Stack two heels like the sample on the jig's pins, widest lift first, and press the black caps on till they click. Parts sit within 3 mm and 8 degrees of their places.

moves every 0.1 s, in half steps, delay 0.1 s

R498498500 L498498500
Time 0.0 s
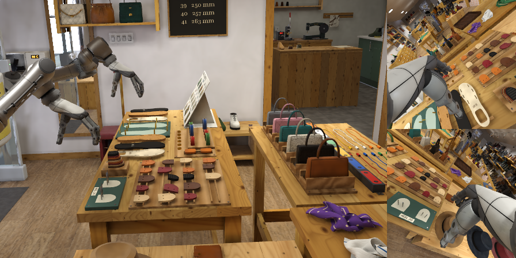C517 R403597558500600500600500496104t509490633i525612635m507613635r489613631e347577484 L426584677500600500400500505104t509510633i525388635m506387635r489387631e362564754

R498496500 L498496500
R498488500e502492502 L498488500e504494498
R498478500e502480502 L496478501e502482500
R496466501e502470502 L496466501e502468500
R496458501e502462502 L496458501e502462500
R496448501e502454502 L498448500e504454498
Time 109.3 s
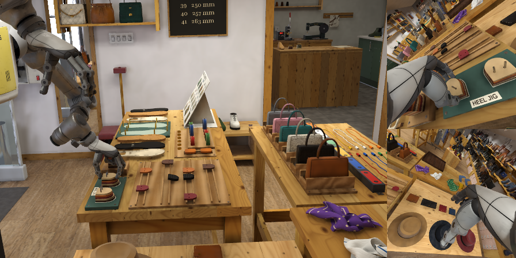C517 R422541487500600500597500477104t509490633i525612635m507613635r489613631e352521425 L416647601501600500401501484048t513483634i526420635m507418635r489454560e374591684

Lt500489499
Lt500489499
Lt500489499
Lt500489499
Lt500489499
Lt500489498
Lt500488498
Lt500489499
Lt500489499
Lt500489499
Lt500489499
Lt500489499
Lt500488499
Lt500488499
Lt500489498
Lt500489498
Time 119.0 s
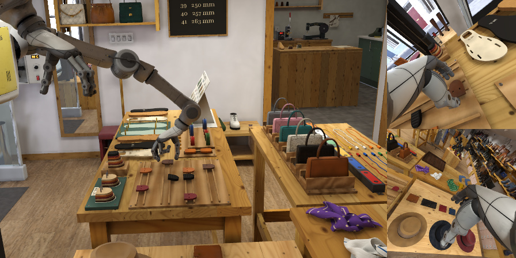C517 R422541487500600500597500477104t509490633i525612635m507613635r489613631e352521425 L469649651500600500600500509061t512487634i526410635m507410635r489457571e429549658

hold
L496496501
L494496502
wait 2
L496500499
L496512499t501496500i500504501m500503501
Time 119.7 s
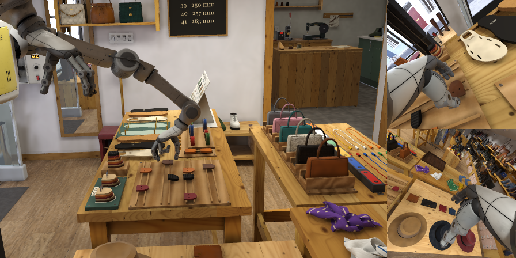C517 R422541487500600500597500477104t509490633i525612635m507613635r489613631e352521425 L469649651500600500600500509061t512487634i526410635m507410635r489457571e429548658

L496524499t501495500i500506500m500504500
L496520499i500505500m500505500
Lt501496500i500505500m500505500
Lt501496500i500505500m500505500
Li500505500m500505500
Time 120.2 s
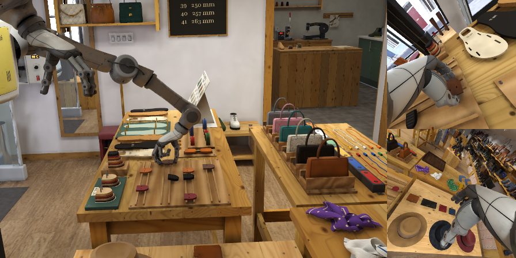C517 R422541487500600500597500477104t509490633i525612635m507613635r489613631e352521425 L469653651500600500600500509049t513482634i526417635m507417635r489457571e427553656

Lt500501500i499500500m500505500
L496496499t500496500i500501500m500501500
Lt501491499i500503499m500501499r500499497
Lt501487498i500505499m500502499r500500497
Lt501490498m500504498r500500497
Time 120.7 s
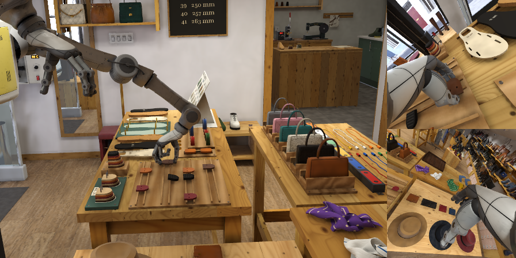C517 R422541487500600500597500477104t509490633i525612635m507613635r489613631e352521425 L469653651500600500600500509046t513481634i526419635m507418635r489456570e427553656

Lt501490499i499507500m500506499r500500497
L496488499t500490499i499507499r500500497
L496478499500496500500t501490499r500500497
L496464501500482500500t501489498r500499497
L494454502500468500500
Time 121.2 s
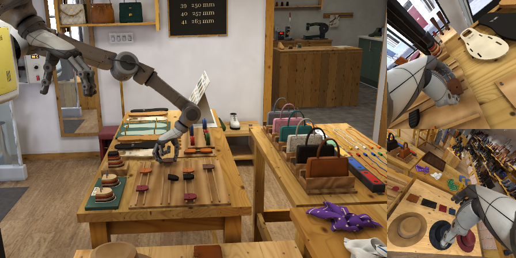C517 R422541487500600500597500477104t509490633i525612635m507613635r489613631e352521425 L469651651500600500599500511045t513481634i526420635m507420635r489456565e428551657

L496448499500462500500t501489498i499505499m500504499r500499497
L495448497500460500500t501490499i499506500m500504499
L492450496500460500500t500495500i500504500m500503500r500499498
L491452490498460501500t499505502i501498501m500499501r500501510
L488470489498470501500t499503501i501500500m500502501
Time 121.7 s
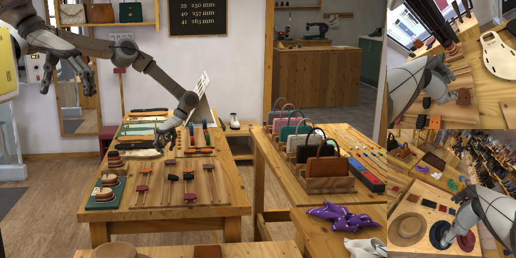C517 R422541487500600500597500477104t509490633i525612635m507613635r489613631e352521425 L469638650500600501590500544027t515469633i525427635m507425634r489455562e427538669

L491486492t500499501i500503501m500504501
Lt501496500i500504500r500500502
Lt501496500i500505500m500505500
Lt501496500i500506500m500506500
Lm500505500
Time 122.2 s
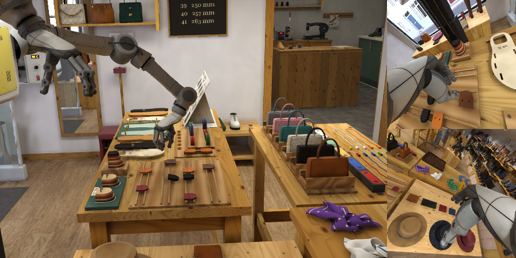C517 R422541487500600500597500477104t509490633i525612635m507613635r489613631e352521425 L468636649500600500585500553022t515468634i526431635m507430636r489456572e425535674

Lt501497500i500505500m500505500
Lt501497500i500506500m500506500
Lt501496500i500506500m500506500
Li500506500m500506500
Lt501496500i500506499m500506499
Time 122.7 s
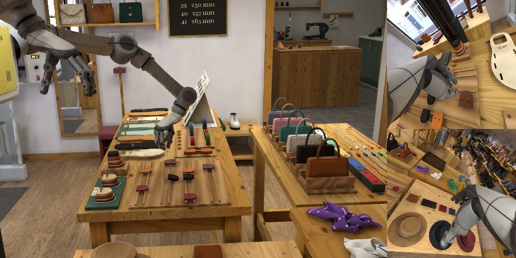C517 R422541487500600500597500477104t509490633i525612635m507613635r489613631e352521425 L468636649500600500585500553007t516463634i526440636m507440636r489456572e425535674

Lt501496500
Lt500501500i500493500m500493500
L498500501500504500500t499506500i500488500m500488500
L498504501500508500500t498510500i500486500m500487500
L498506501500508500500t498511500i500488500m500489500
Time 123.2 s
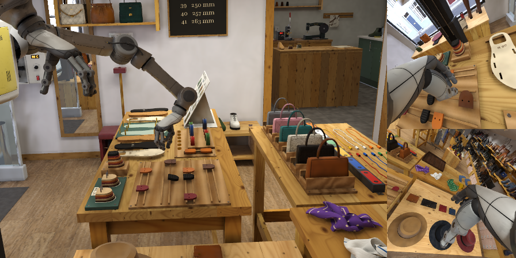C517 R422541487500600500597500477104t509490633i525612635m507613635r489613631e352521425 L468636649500600500586500551013t516464634i526435635m507435635r489456572e425535674

L498506501500510500500t498511500i500489500m500489500
L500510500502512499500t498511500i500490500m500489500
L501514502502516499500t498511500i500490500m500489500
L501514502500516500500t498511500i500490500m500489500
L501514502500518500500t498510500i500490500m500490500
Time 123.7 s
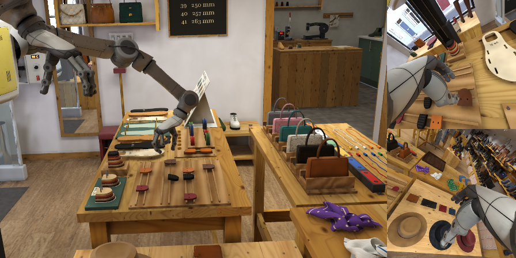C517 R422541487500600500597500477104t509490633i525612635m507613635r489613631e352521425 L468639650500600500591500541049t513482634i526417635m507417635r489456572e427538670

L501514504499518498500t499506500
L501514502499518498500
L501514502502516499500
L501514502502516499500
L501514502500516500500
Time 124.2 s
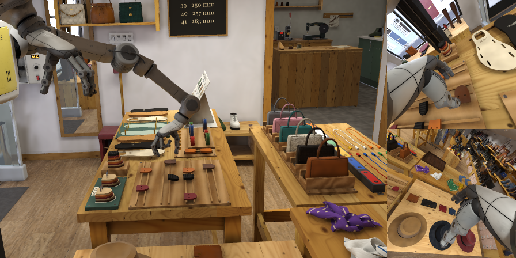C517 R422541487500600500597500477104t509490633i525612635m507613635r489613631e352521425 L469644650500600500596500527064t512489634i526409635m507409635r489456572e428543665

L499514503500516500500
L499514504502516499500
L499512503502516499500
L499510503500514500500
L498508501500510500500
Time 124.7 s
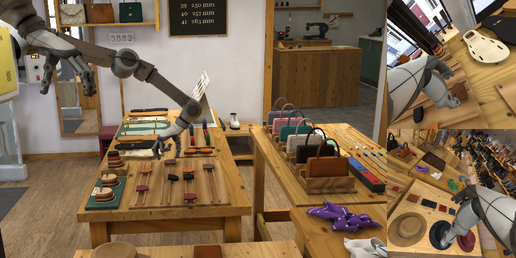C517 R422541487500600500597500477104t509490633i525612635m507613635r489613631e352521425 L470648651500600500599500512064t512489634i526409635m507409635r489456572e428548659

L499506503499508498500
L498504501499508498500
hold
hold
hold
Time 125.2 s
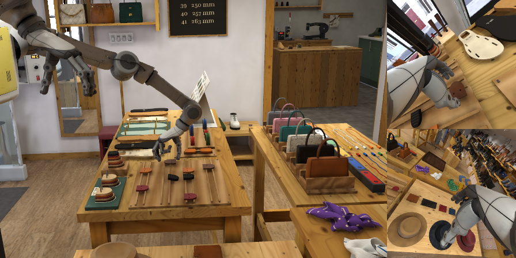C517 R422541487500600500597500477104t509490633i525612635m507613635r489613631e352521425 L471649651500600500600500506064t512489634i526409635m507409635r489456572e428550657

L498512501
L498526501
L491524499
L489508499
L487498500
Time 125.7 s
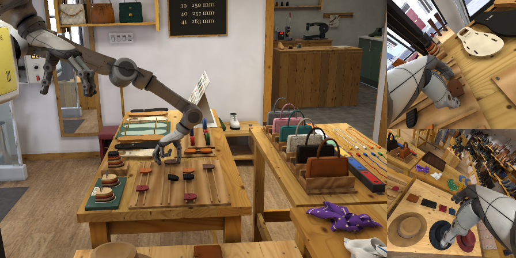C517 R422541487500600500597500477104t509490633i525612635m507613635r489613631e352521425 L471654651500600500600500506064t512489634i526409635m507409635r489456572e427556653

L487496500
L490496501
hold
L496496499
hold
Lt500497499i500502500m500502500
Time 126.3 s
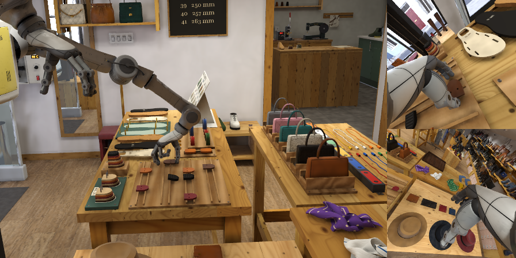C517 R422541487500600500597500477104t509490633i525612635m507613635r489613631e352521425 L470654651500600500600500506064t512489634i526409635m507409635r489456572e427554656

Lt501494500i500505500m500505500
L496494499t501494500i500505500
Li500505500m500505500
Lt501496500i500505500m500505500
Li500505500m500505500
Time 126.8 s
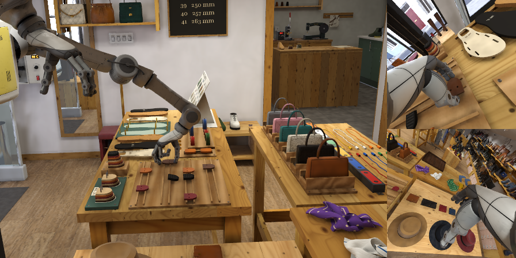C517 R422541487500600500597500477104t509490633i525612635m507613635r489613631e352521425 L470653651500600500600500506052t513483634i526415635m507415635r489456572e427553656

Lt501497500i500505500m500505500
Lt500501500i500499500m500505500
Lm500505500
Lt500496500i499502500m501500500r500500499
Lt501490499i499505500m500501499r500500497
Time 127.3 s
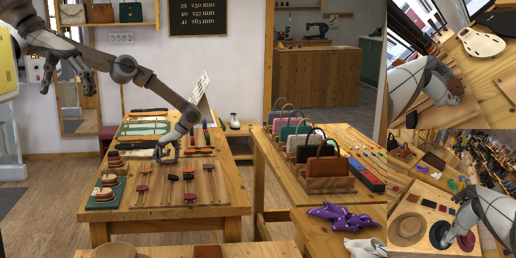C517 R422541487500600500597500477104t509490633i525612635m507613635r489613631e352521425 L470653651500600500600500506048t513483634i526417635m507421635r489456572e427553656

Lt501487498i499506499m500502499r500500497
Lt501490499m499504499r500500497
Lt501490499i500506499m500505499r500500497
Lt500490499r500500497
Lt501490499r500500497
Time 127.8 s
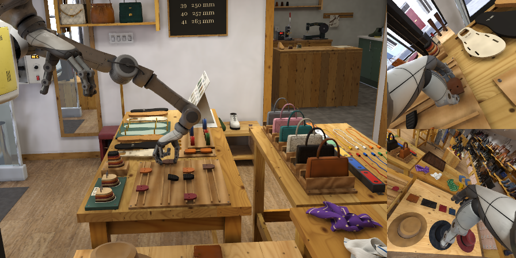C517 R422541487500600500597500477104t509490633i525612635m507613635r489613631e352521425 L470653651500600500600500506045t513480634i526419635m507420635r489456567e427554656

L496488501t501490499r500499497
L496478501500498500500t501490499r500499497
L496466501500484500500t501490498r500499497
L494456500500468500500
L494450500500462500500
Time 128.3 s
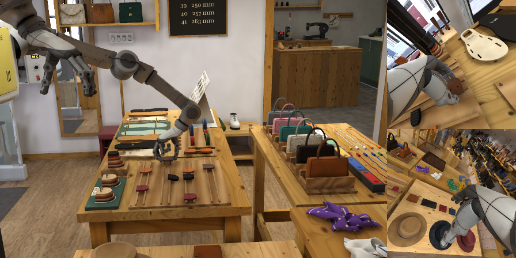C517 R422541487500600500597500477104t509490633i525612635m507613635r489613631e352521425 L470649651500600500599500514045t513480634i526419635m507420635r489455562e428549659

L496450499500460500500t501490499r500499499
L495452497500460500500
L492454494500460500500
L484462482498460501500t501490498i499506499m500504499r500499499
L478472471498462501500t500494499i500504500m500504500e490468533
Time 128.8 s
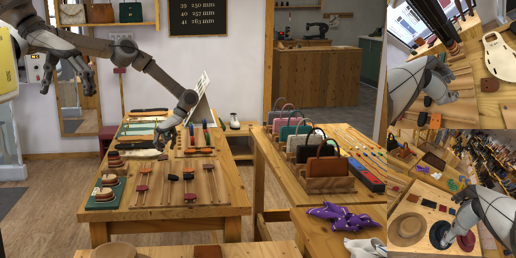C517 R422541487500600500597500477104t509490633i525612635m507613635r489613631e352521425 L469637650501600501588499547031t515472633i525424634m507424634r489454561e426538671

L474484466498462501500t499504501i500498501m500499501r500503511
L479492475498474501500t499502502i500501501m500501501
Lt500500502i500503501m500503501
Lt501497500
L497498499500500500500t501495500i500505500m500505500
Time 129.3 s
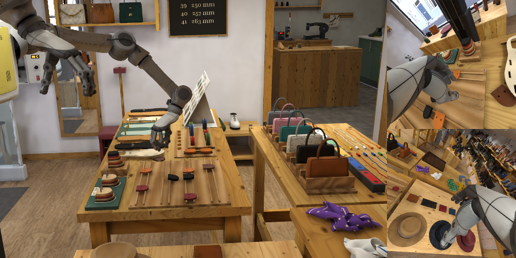C517 R422541487500600500597500477104t509490633i525612635m507613635r489613631e352521425 L465634645500600500576500566027t515471635i525427636m507428635r489457571e423531679

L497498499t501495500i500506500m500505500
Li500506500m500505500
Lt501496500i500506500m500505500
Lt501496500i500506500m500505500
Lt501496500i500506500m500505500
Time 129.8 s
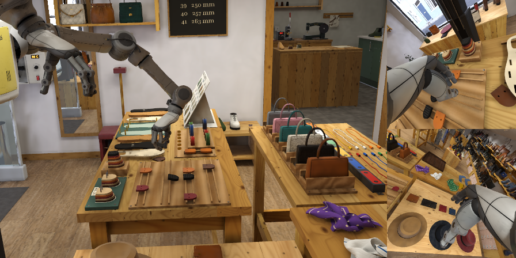C517 R422541487500600500597500477104t509490633i525612635m507613635r489613631e352521425 L465634644500600500575500566012t516464634i525436636m507436635r489457571e423531679

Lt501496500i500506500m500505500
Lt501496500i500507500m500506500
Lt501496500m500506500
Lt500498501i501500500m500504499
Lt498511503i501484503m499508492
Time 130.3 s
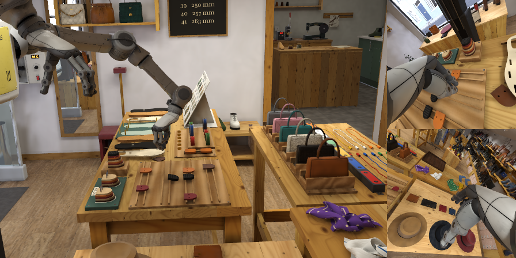C517 R422541487500600500597500477104t509490633i525612635m507613635r489613631e352521425 L465634644500600500576500566000t517458634i526445636m507444636r489457571e423531679

Lt495529503i499464504m498514473
Lt493542499i496453500m499510457
Lt495534497i493464497m500501461
Lt497524495i495479496m502494476
Li494486496
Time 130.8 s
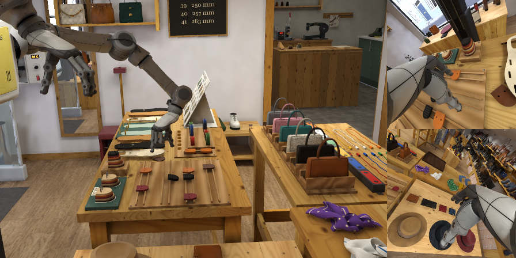C517 R422541487500600500597500477104t509490633i525612635m507613635r489613631e352521425 L465634644500600500576500566058t510502635i521398638m505456587r489457571e423531679

Lm501498496
Li498495498
L496498501500496500500t501494501i500503501
L497500503500488500500t501490501i500507501
L496502506500478500500t502489501i500509500
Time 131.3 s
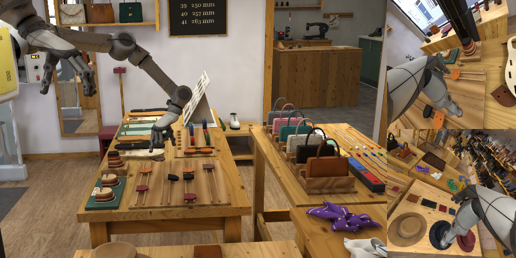C517 R422541487500600500597500477104t509490633i525612635m507613635r489613631e352521425 L465634645500600500574500567067t509506634i516392636m507453580r489457571e423531679

L495502510500468500500t502490500i500510499
L495502510499462498500t502490497i500509498
L496504512499460498500t503490493i500509495
L494504513499460498500t501496496
L496504512497460499500t501497496i500505495
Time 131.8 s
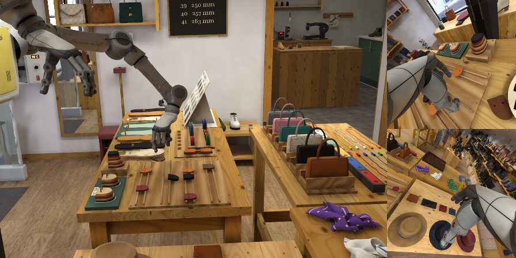C517 R422541488500600500597500477104t509490633i525612635m507613635r489613631e352521425 L464636647500600500551500586040t513488629i517409632m507453580r489457571e418531686

L496504512499460498500t500494499i500506499m500500499r500500499
L495504510499460498500t500499499i499501499m499500500r501500500
L495504510499460498500i500499499m500500501
L496504512497460499500m500500501r500500501
L496504512497460499500
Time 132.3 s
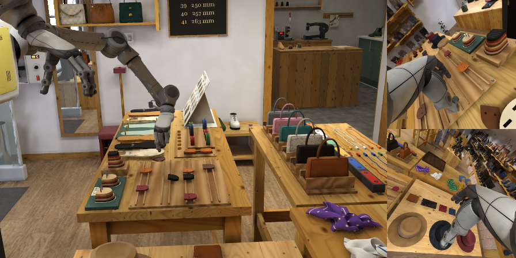C517 R422541487500600500597500477104t509490633i525612635m507613635r489613631e352521425 L464637650501600500516500599037t513486627i516413629m507453580r490457571e411530694

L496504512500460500500
L495504510500462500500
L495504510499462498500
L493504511499460498500
L493504511499460498500
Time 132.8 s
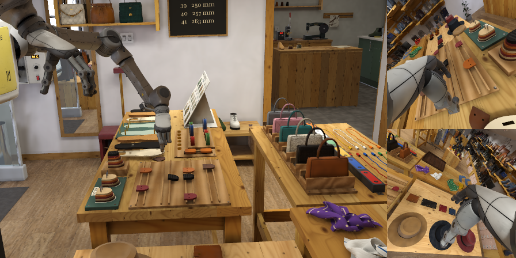C517 R422541487500600500597500477104t509490633i525612635m507613635r489613631e352521425 L463639653501600500481500598038t513487627i516412628m507453581r489457572e404529701

L496502512499460498500
L495504510499460498500
L495504510499460498500
L495504510499462498500
L496504512499462498500
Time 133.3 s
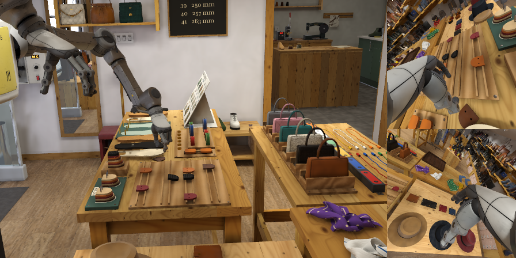C517 R422541488500600500597500477104t509490633i525612635m507613635r489613631e352521425 L462641656501600500447501585038t513487627i517412628m507453581r489457572e396530707

L496504512499460498500
L495504510500460500500
L495504510502460499500
L497504509501460497500
L495504510499460498500
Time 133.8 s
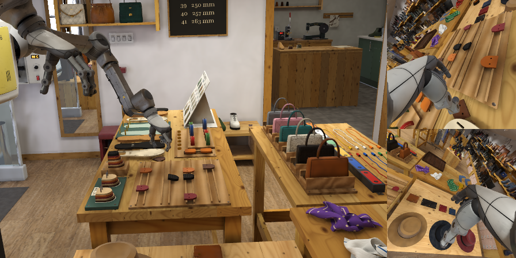C517 R422541488500600500597500477104t509490633i525612635m507613635r489613631e352521425 L462642660501600500420500561038t513487627i517412628m507453581r489457572e388534712

L495504510499460498500
L495504510499462498500
L495506510501462497500
L495506510502460499500
L495506510500460500500
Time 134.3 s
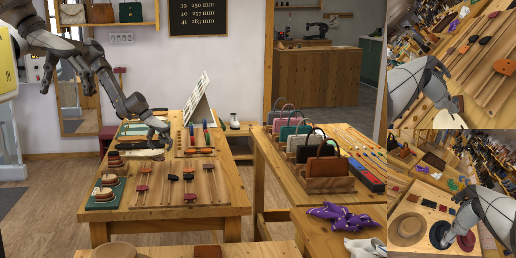C517 R422541488500600500597500477104t509490633i525612635m507613635r489613631e352521425 L461644663502600501404501529038t513487627i517412628m507453581r489457572e381541714

L497504509499460498500
L495504510499460498500
L495504510502460499500
L497504509502460499500
L495506510500462500500
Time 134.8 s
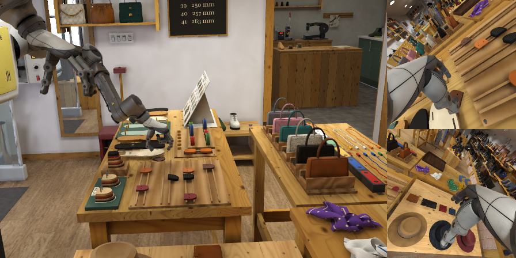C517 R422541488500600500597500477104t509490633i525612635m507613635r489613631e352521425 L461645666502600501400502493038t513487627i517412628m507453581r489457572e378547713

L495504510500462500500
L495504510502460499500e508524487
L497504509502460499500e511526484
L497504511502460499500e510526484
L497506509500460500500e509530482
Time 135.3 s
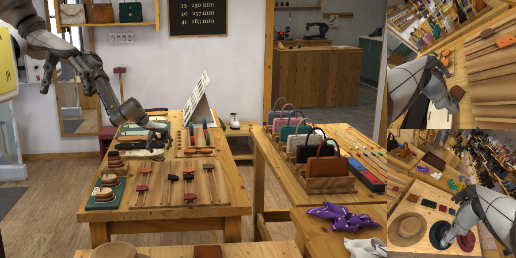C517 R422541487500600500597500477104t509490633i525612635m507613635r489613631e352521425 L460647669502600501409502458038t513487627i517412628m507453581r489457572e378553711

L497506509500460500500e509530482
L495506510500460500500e510530480
L495504510502462499500e510528480
L496504508502466499500e510526480
L498504507502472499500
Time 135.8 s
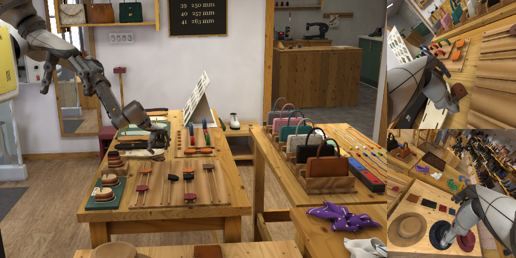C517 R422541487500600500597500477104t509490633i525612635m507613635r489613631e352521425 L460649671501600501429502429038t513487627i517412628m507453581r489457572e380560707

L497502505500482500500
L498500501500492500500
L497498499
hold
hold
hold
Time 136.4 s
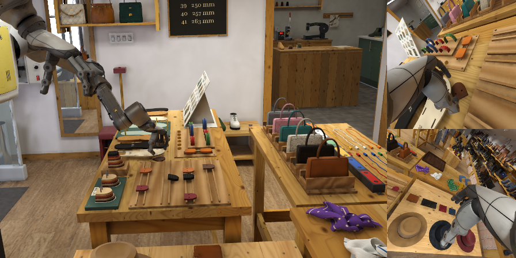C517 R422541487500600500597500477104t509490633i525612635m507613635r489613631e352521425 L459650672501600502438502422038t513487627i517412628m507453581r489457572e381563705

hold
L500498500
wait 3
L498520501
L498540501
L498546501
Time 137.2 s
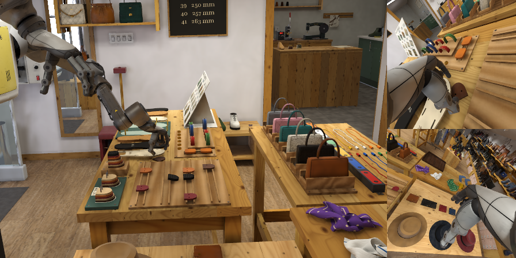C517 R422541487500600500597500477104t509490633i525612635m507613635r489613631e352521425 L460651672501600501438502422038t513487627i517412628m507453581r489457572e381564704

L498536501
L498520501
Lt500499500
hold
hold
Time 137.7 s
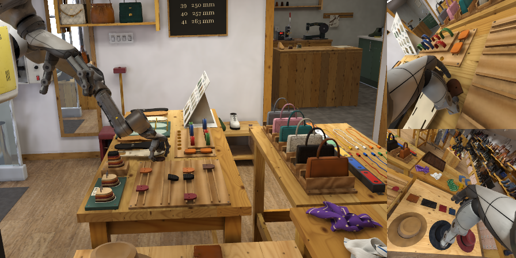C517 R422541487500600500597500477104t509490633i525612635m507613635r489613631e352521425 L460658672501600501438502422037t513486627i517412628m507453581r489457572e380569702

L498508501t501498499i500502498
L498510501t501495496i500505495
L498512501i500505496
L499512503t501496498i500505498
Lt500498500i500505500
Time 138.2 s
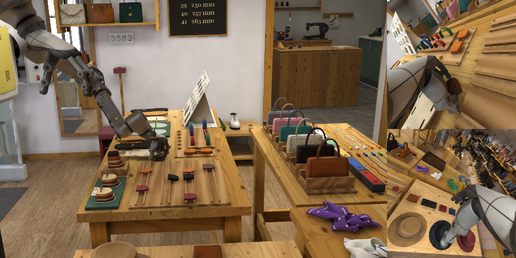C517 R422541487500600500597500477104t509490633i525612635m507613635r489613631e352521425 L460659672501600501437501422031t514483622i517417624m507453581r489457572e380569701

L496508501i501505500
L496508501t501495500i501505500
Lt500497502i500502499m500500499r500500499
Lt500494502i500505499m500500497r500500497
Lt500494502m500500496
Lt500494500i501506499r500500497
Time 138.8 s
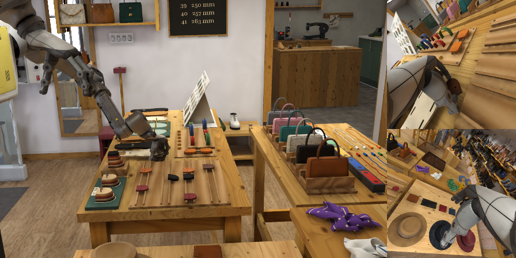C517 R422541487500600500597500477104t509490633i525612635m507613635r489613631e352521425 L460659672501600501438502422030t514483622i517421623m507453579r489457570e380570701

L497506503502498499500m500500497r500500497
L499504503m500500497r500500497
L499502503t500494500m500500497r500500497
L496500501m500500497r500499497e506496500
L496498501
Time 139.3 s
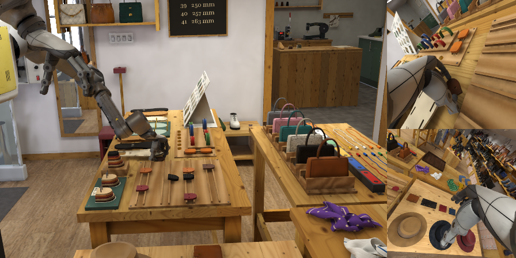C517 R422541487500600500597500477104t509490633i525612635m507613635r489613631e352521425 L460659672501600501438502422029t514483622i517422623m507453574r489457565e380570701

Lm500500497r500499498
L498496501
L500496500
L501496497
L504496494
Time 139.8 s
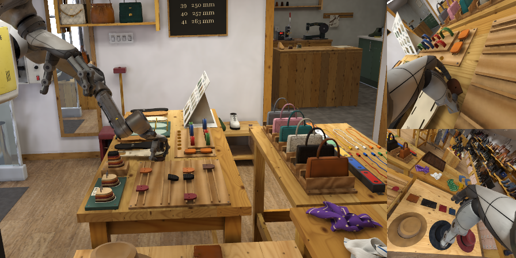C517 R422541487500600500597500477104t509490633i525612635m507613635r489613631e352521425 L460659672501600502438502421027t514481622i517422623m507453570r489455562e381569701

L506492494
L506490494
L504486494t500495499m500499500r500499499
L504482494
L504476494
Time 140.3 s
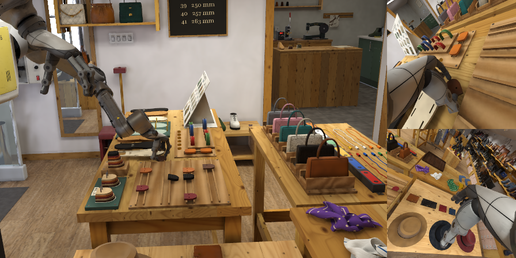C517 R422541487500600500597500477104t509490633i525612635m507613635r489613631e352521425 L462657671501600502438502421027t514481623i517423623m507453570r489455562e382569701

L503476495
L499474496500504500500
L492466490500516500500
L487460481498530501500
L478472471498536501500
